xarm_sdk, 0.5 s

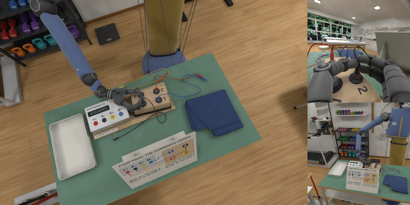R 737 -234 148, 33 94 -1, 94 -33 5, 0, tips 0 -13 160, 15 4 158, -15 11 161. Base. Camera 1032 -166 1047, -30 0 -95, 9 100 -3
arm.set_servo_cartesian([736.5, -234.1, 147.8, 100.6, -86.8, 149.9])
arm.set_gripper_position(0)
arm.move_thumb(0.0, -12.7, 159.8)
arm.move_index(15.2, 3.9, 158.1)
arm.move_middle(-15.2, 10.8, 160.5)
base.move(0.0, 0.0, 0.0)

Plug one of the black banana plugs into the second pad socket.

arm.set_servo_cartesian([736.6, -233.9, 146.3, 97.0, -86.5, 153.5])
arm.move_thumb(0.0, 5.0, 147.5)
arm.move_index(15.2, -5.0, 151.9)
arm.move_middle(-15.2, -4.6, 152.2)
